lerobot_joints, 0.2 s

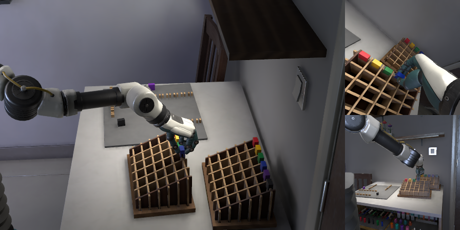R joints 12 58 60 46 -46 17, 415 -727 143, 6 -1 -100, 79 -61 6, 9, tips 15 33 124, 23 57 126, 6 57 125, -10 43 56, -22 42 51. Torso joints 442. Base. Camera -560 -1582 1067, 63 57 -53, 67 -74 -1
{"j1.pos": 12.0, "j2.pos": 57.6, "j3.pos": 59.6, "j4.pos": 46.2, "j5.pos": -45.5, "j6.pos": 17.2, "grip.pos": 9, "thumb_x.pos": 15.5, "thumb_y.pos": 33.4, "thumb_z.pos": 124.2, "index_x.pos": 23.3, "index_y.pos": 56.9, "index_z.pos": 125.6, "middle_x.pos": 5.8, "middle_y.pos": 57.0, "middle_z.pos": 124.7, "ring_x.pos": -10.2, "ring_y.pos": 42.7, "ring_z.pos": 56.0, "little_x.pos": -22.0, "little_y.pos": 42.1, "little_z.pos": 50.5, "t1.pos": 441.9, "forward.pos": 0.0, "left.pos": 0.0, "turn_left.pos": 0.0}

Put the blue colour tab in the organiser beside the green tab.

{"j1.pos": 12.0, "j2.pos": 57.1, "j3.pos": 59.2, "j4.pos": 45.9, "j5.pos": -45.0, "j6.pos": 17.1, "grip.pos": 0, "thumb_x.pos": 18.7, "thumb_y.pos": 49.7, "thumb_z.pos": 119.0, "index_x.pos": 21.8, "index_y.pos": 47.6, "index_z.pos": 122.6, "middle_x.pos": 5.3, "middle_y.pos": 50.9, "middle_z.pos": 121.9, "ring_x.pos": -10.6, "ring_y.pos": 42.2, "ring_z.pos": 56.0, "little_x.pos": -21.6, "little_y.pos": 42.1, "little_z.pos": 50.4, "t1.pos": 441.9, "forward.pos": 0.0, "left.pos": 0.0, "turn_left.pos": 0.0}
